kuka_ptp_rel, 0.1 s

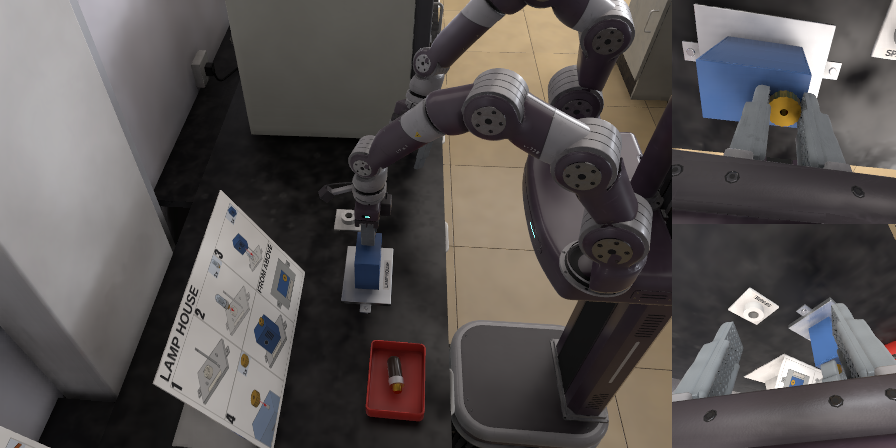R joints 6 -5 48 100 39 32 -93, 417 -155 169, 21 31 -93, -82 58 0, 78. L joints -18 32 24 80 0 43 -165, 487 52 118, 0 0 -100, -5 -100 0, 26. Torso joints 718. Base. Camera 438 856 1047, 10 -66 -74, -99 -10 -4

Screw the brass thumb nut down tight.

L: GRIP(0.2)
